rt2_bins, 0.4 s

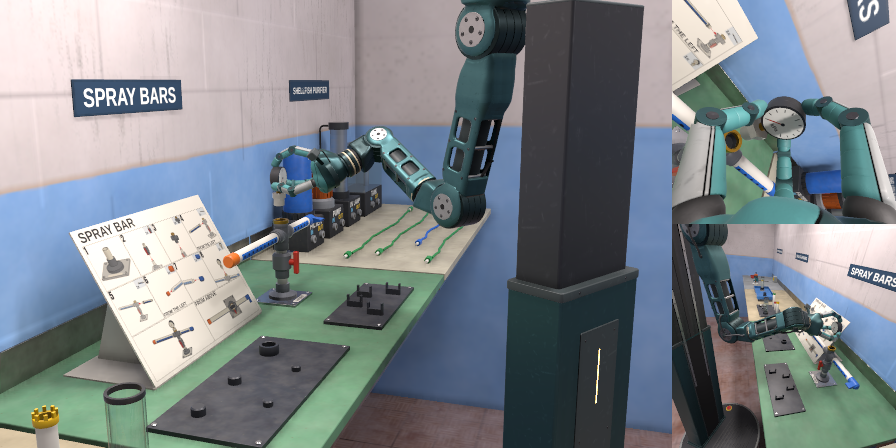R 545 170 295, 82 55 -17, 55 -66 50, 45, tips 0 -30 152, 28 16 152, -26 15 152. Base. Camera -782 1040 504, 77 -60 -20, -62 -79 -1

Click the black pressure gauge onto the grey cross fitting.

0 131 126 114 127 129 125 203 128 128 128 128 128 128 128 128 128 128 128 128
